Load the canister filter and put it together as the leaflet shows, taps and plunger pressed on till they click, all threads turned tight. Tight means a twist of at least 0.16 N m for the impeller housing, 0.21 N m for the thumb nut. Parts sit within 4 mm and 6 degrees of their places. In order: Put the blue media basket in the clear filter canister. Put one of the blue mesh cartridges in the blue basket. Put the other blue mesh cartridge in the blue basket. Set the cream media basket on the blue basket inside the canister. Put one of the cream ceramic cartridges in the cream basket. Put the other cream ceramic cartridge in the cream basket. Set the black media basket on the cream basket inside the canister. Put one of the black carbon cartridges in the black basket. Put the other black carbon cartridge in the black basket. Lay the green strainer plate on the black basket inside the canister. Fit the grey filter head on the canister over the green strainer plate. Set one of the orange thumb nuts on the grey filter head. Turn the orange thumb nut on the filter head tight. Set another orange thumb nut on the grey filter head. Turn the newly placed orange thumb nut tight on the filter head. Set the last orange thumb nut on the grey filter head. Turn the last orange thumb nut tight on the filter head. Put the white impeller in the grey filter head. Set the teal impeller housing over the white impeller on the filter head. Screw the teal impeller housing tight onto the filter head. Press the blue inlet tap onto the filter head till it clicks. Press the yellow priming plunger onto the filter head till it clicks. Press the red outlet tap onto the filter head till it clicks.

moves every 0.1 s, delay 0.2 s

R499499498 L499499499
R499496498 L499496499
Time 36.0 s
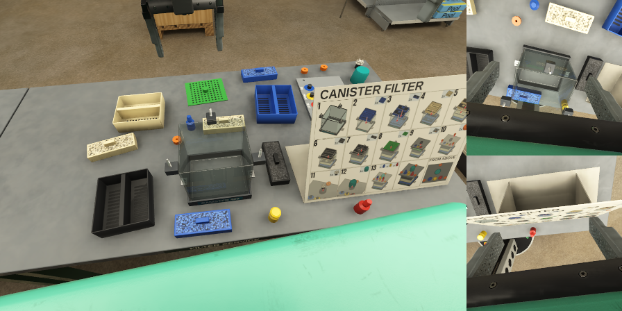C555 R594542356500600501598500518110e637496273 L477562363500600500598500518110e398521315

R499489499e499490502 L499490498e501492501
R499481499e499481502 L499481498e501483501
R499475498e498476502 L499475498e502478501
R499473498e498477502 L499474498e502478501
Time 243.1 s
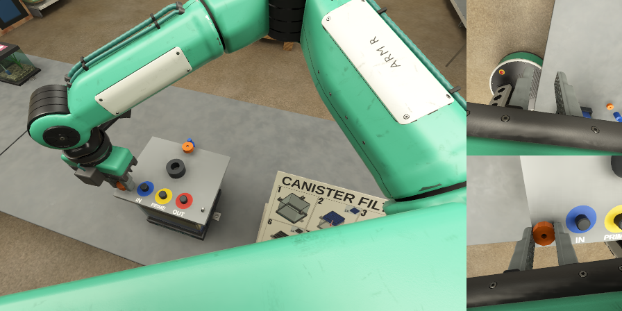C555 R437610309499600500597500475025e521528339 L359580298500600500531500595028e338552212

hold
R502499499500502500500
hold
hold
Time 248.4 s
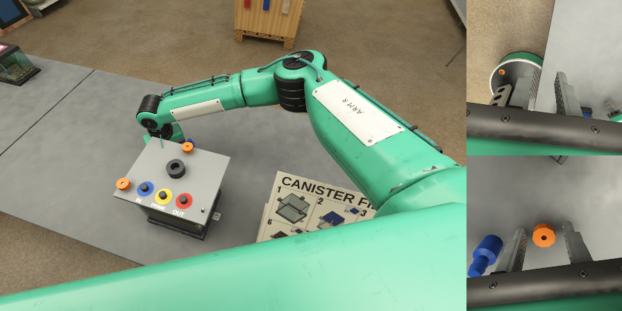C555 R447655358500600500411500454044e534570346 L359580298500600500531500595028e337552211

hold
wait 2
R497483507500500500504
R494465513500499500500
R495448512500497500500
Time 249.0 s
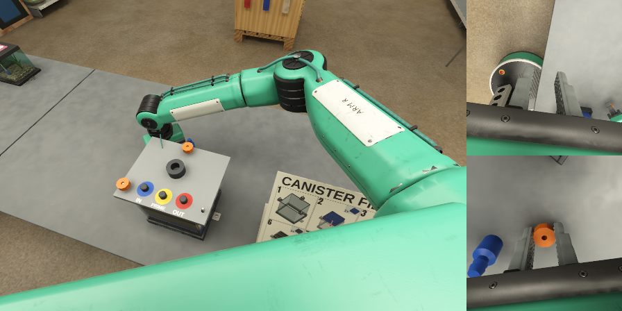C555 R447655358500600500411500454025e534570346 L359580298500600500531500595028e338552211

R498438506500494500500e500467504
R500433503500493500500e502462503 Le500500502
R500431502500492500500e502463501
R500432502500492500500e502464499
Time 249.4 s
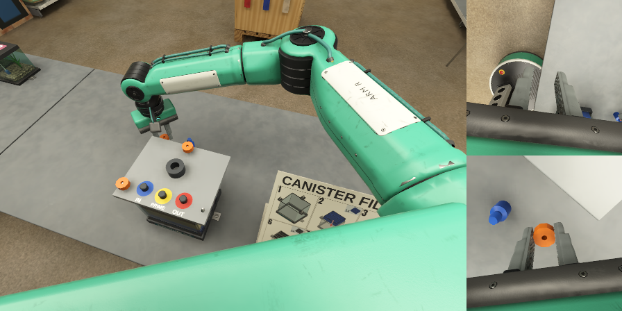C555 R445631363500600501414500449025e534558347 L359579298500600500531500595028e338552212

R502435498500491500500e502467498
R508442487499488500500e509471499
R516455474499484500500
R527472459500479500500
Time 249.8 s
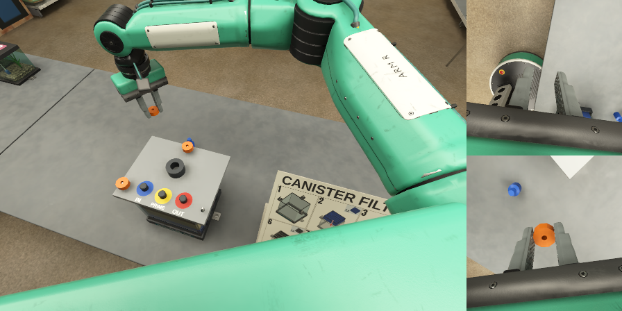C555 R445603362500600501421500438025e537543348 L359580298500600500531500595028e338552212

R533489448500476500500
R536497442499475500500e529495503
R536500441499475499500
R536500441499475499500
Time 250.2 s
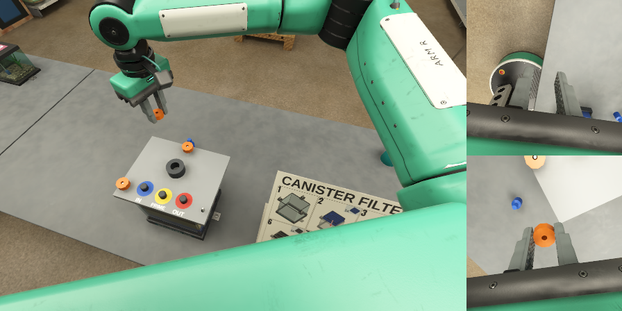C555 R456593344499600501445500417025e547536349 L359580298500600500531500595028e337552212

R536501440499474500500e518501501
R536500441499475500500e514499500
R537500441499475500500e511500500
R534503444499476499500e505502501
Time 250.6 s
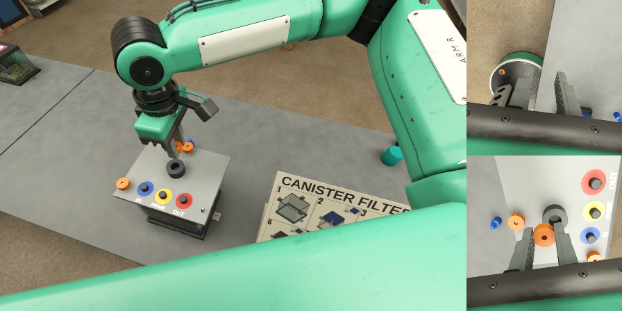C555 R470594320499600501479501402025e558535349 L359580298500600500531500595028e337553212

R530507451499479499500e499503501
R520515466499486500500
R511520482499493500500
R505515493
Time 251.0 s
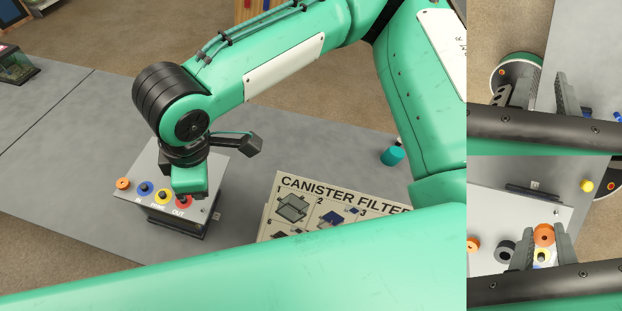C555 R483596298500600501512501401025e560534349 L359580298500600500531500595028e337553212

R502506497499499500500
hold
hold
hold
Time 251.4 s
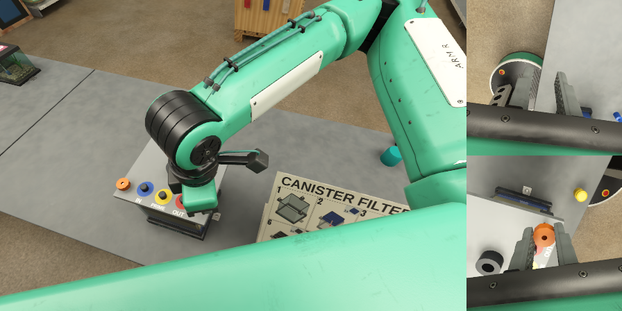C555 R485601295500600500516500401025e559538350 L359581298500600500531500595028e337552212

hold
R500500500
R496506500
R493513499501500500500
R495515499
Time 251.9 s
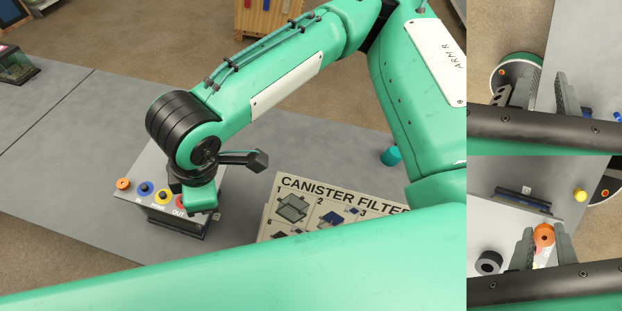C555 R484601295500600500516500401025e559538350 L359581298500600500531500595028e337552212

R499512499
R502507499
R502502499
hold
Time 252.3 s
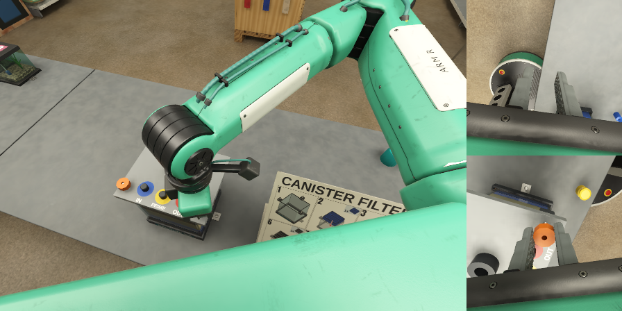C555 R482607295500600500516500401025e556542350 L359581298500600500531500595028e338552212

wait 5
R501501499
hold
R502501500
hold
R503501500
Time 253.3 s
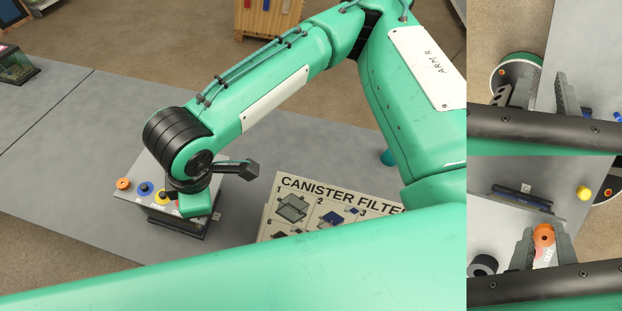C555 R482607295500600500516500401025e556542350 L359581298500600500531500595028e337552212

R503501499
R503501498
R502501498
R501501498
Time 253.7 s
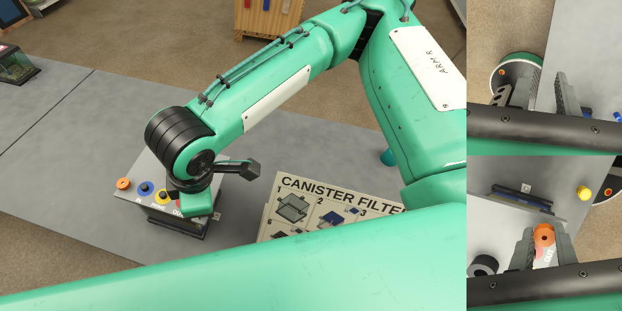C555 R482607295500600500516501401025e556542350 L359581298500600500531500595028e337552212

hold
R501500499
hold
R501501499
R501502499
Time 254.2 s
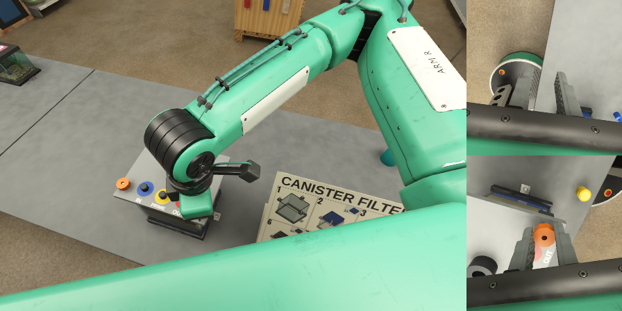C555 R482608295500600500516500401025e556542350 L359581298500600500531500595028e337552212

R501502499
R501501499
R501501499
R502502499
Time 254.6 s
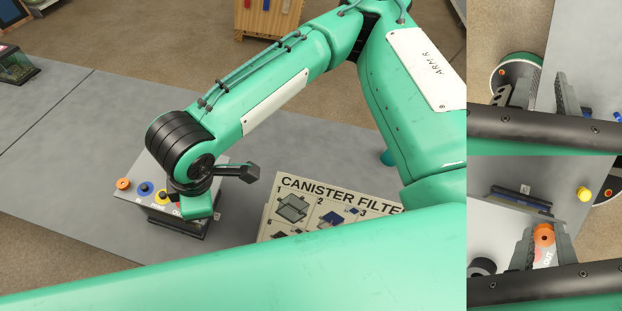C555 R482609295500600500516500401025e556543350 L359581298500600500531500595028e337552212

R502502499
R501502499
hold
R501502499
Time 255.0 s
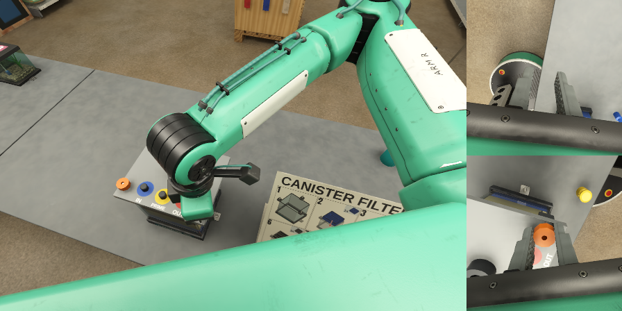C555 R482610295500600501516501401025e556544350 L359581298500600500531500595028e337552212

R501503499
hold
hold
R501502499
hold
R501499499
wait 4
R501499499500504500500
R501500499500524500500
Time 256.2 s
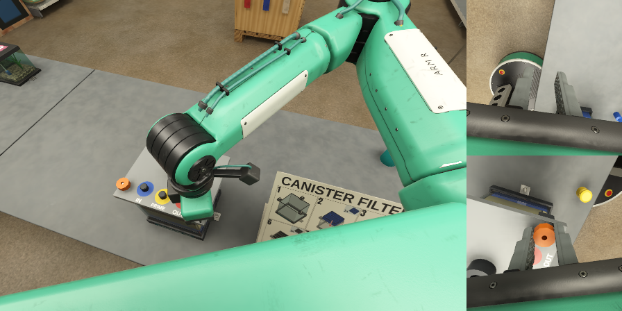C555 R482610295500600501516501401025e556544350 L359581298500600500531500595028e337552212

R501500499500545500500
R501500499501555500500
R501500499501557500500
R501500499501558500500e499495500
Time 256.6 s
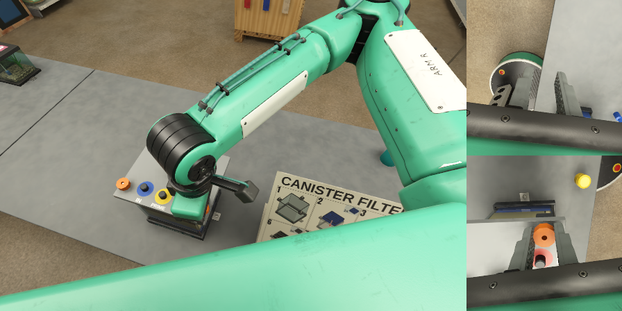C555 R482610295500600500472500404025e556544350 L359581298500600500531500595028e337552212

R501500499501557499500
R500500499501558499500
R500500499501558499500
R500500499501557499500
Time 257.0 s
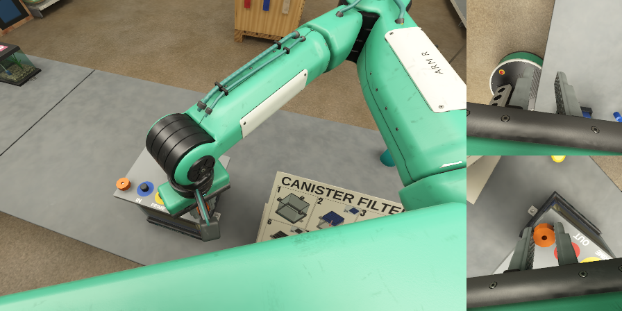C555 R482610295500600500409500458025e555543350 L359581298500600500531500595028e337552212

R501500500501557499500
R501500500501557499500e499496500
R501500500501558499500
R501500500500558499500
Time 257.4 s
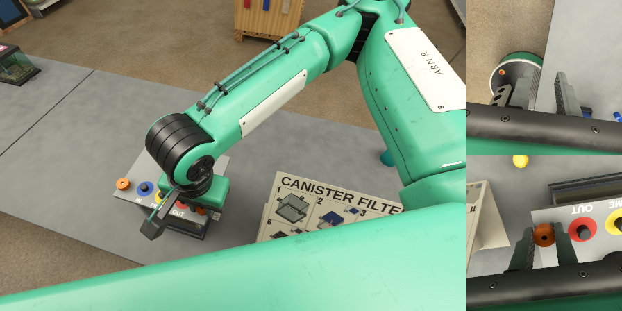C555 R482610295500600500408500540025e555543350 L359581298500600500531500595028e337552212

R501500500500558499500e498497499
R501500500500558499500
R501500500500558499500
R501500500500558499500
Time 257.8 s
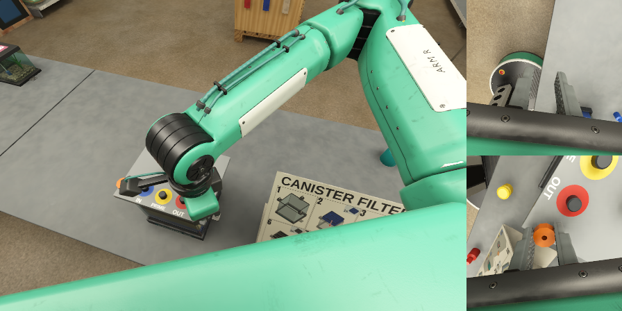C555 R482610295499600500470500595025e555542350 L359581298500600500531500595028e337553212

R501500500500557499500e500497500
R502500500500557499500
R502500500500558499500
R502500500500558499500
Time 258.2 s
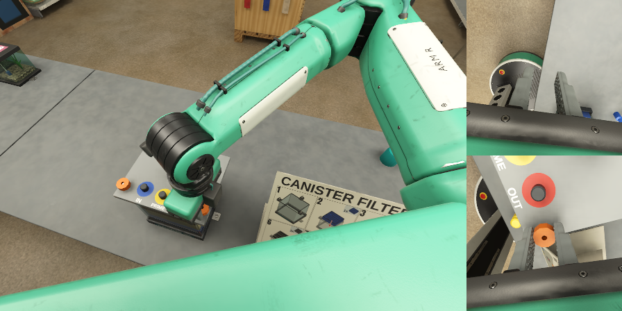C555 R482610295499600499552501586025e555541350 L359581298500600500531500595028e337552212

R502500500501557499500e498494499
R502500500501558499500
R502500499501558499500
R502500499501558499500
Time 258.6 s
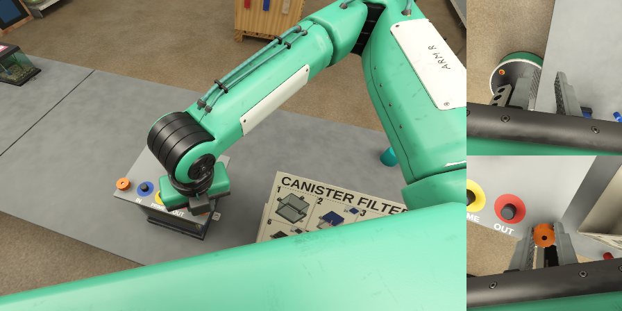C555 R482610295499600500598501518025e556539350 L359581298500600500531500595028e337552212

R502500499501554499500
R502500499500533500500
R501500499500513500500
hold
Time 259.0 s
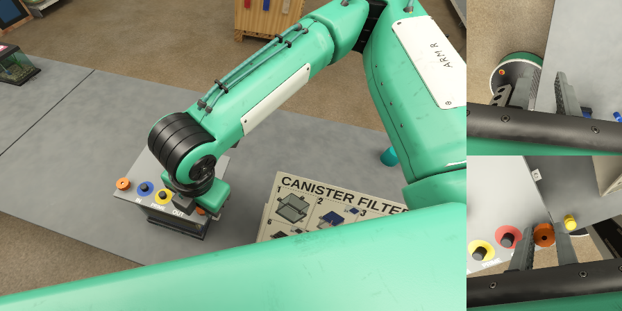C555 R482610295499600500582501442025e556538350 L359580298500600500531500595028e337552212

hold
R501500499500499500510
R501500499500495500500
R501500499500476500500e498498499
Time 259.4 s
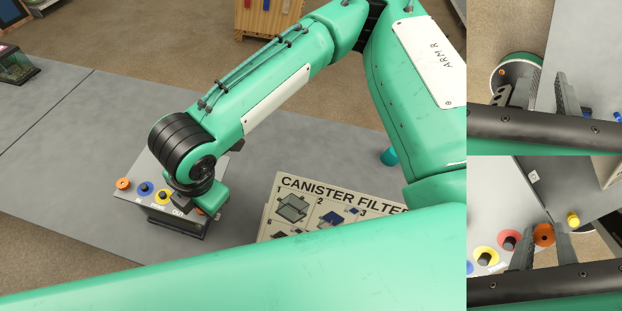C555 R482610295499600500579501438026e555538350 L359580298500600500531500595028e337552212

R501499499500456500500
R501499499500447500500
R501499499500444499500
R501499499500444500500
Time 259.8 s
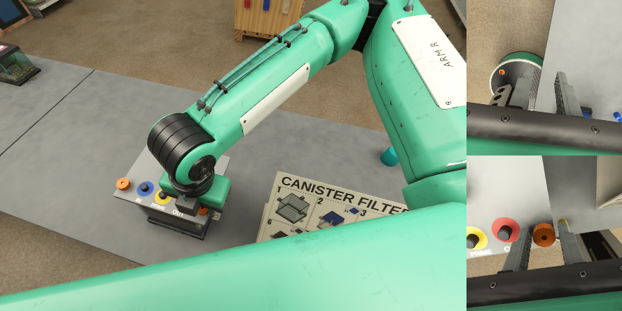C555 R482610295499600500598501478035e555537350 L359581298500600500531500595028e337552212

R501499499499443500500
R501499499499443500500e500501500
R501499499500443500500
R501500499500443500500
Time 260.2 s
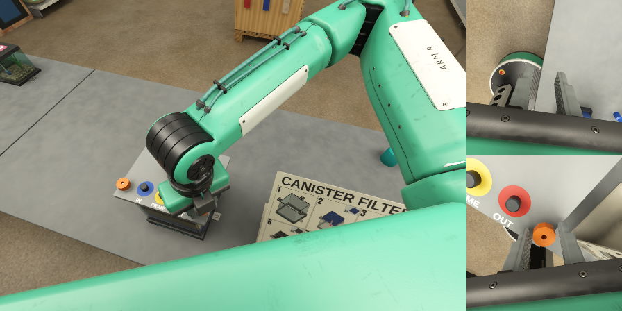C555 R482610295500600500582500558035e555539350 L359581298500600500531500595028e337552212

R501500499500443500500
R501499499500444501500
R502499499499443501500e502501500
R502500499499443500500
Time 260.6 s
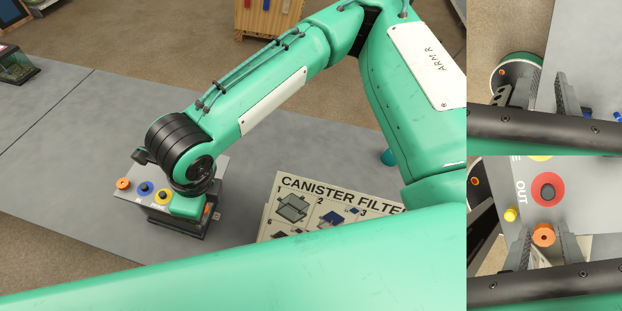C555 R482610295500600500512500599035e555540350 L359580298500600500531500595028e337552212

R501500499500443500500
R501499499500442500500
R501499499500444500500
R501499499500444500500
